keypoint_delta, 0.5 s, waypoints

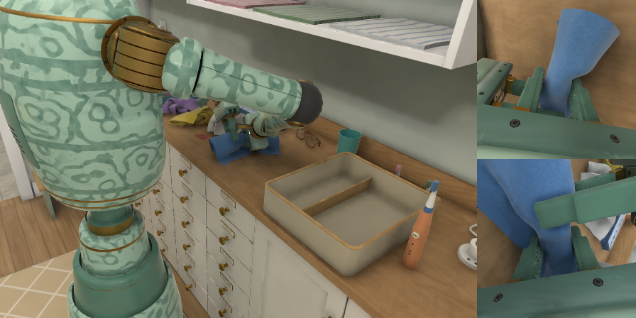R 38 551 1110, -31 63 71, -25 -77 58, 35. L -1 542 1092, 27 79 -56, -33 62 71, 32. Base. Camera 600, 2 49 87, 100 -3 0

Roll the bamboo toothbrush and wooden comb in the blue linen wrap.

R500500500499497502501504497 L488465525501500499501500499 B500500500
